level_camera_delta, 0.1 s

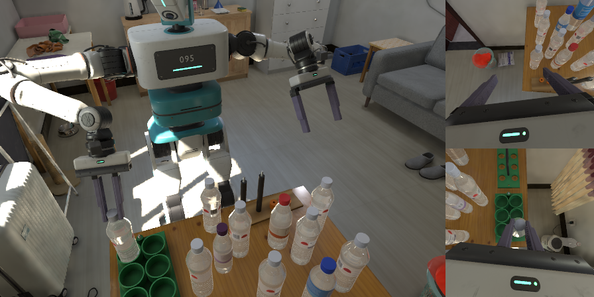R -305 585 461, 8 87 -48, -98 0 -18, 29. L 310 487 742, 28 82 -50, -87 0 -49, 128. Base. Camera 1496, -1 62 78, 100 2 0

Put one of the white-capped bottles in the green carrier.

R500501500500500500527 L500500500
